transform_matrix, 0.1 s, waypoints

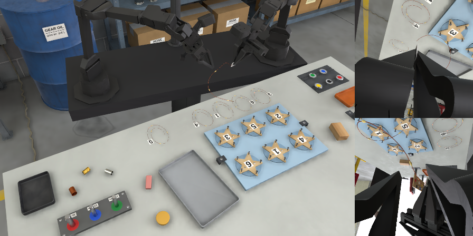R 396 -55 275, 28 63 -72, -95 6 -32, 30. L 392 42 259, 5 -47 -88, 92 36 -13, 0. Camera 1136 -404 870, -65 20 -73, 29 96 0
right matrix: 0.160 -0.946 0.281 0.396 -0.773 0.057 0.631 -0.055 -0.614 -0.319 -0.723 0.275; gripper: 0.030
left matrix: -0.383 0.922 0.055 0.392 0.807 0.362 -0.467 0.042 -0.450 -0.134 -0.883 0.259; gripper: 0.000

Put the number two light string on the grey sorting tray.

right matrix: 0.219 -0.937 0.271 0.395 -0.742 0.020 0.670 -0.047 -0.634 -0.348 -0.691 0.272
left matrix: -0.382 0.922 0.056 0.392 0.808 0.363 -0.464 0.043 -0.449 -0.132 -0.884 0.259
